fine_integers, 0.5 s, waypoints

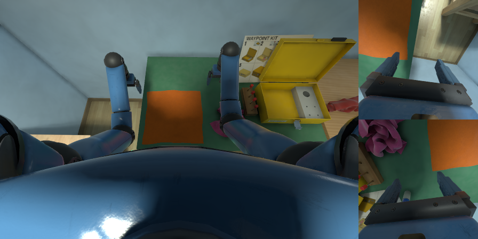R 583 -218 188, 0 0 -100, 0 100 0, 94. L 532 278 181, 0 0 -100, 0 100 0, 94. Base. Head 0 69. Camera 86 2 875, 36 0 -93, 0 -100 0
58332,-21801,18830,0,-31409,18,9400,53188,27804,18060,1,-31410,15,9400,0,0,0,17,12015

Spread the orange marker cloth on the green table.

59213,-20323,17138,4703,-31051,0,5400,55058,26412,16500,-4702,-31038,-5,5400,0,0,0,17,12013
